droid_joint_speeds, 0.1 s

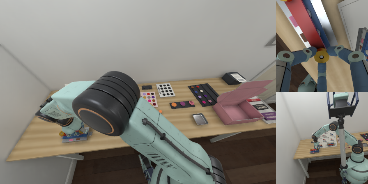R joints -52 37 83 -10 53 125, 336 454 72, 0 0 -100, 38 -92 0, 23, tips 0 -20 146, 17 10 146, -17 10 146. Torso joints 194. Base. Camera 50 185 659, 61 -21 -77, -33 -95 0

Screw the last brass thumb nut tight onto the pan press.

[-0.02, 0.01, -0.01, -0.04, 0.00, 2.01, 0.94, 0.000, 0.000, 0.000, 0.000, 0.000, 0.000, 0.000, 0.000, 0.000, 0.000, 0.000, 0.000, 0.00]
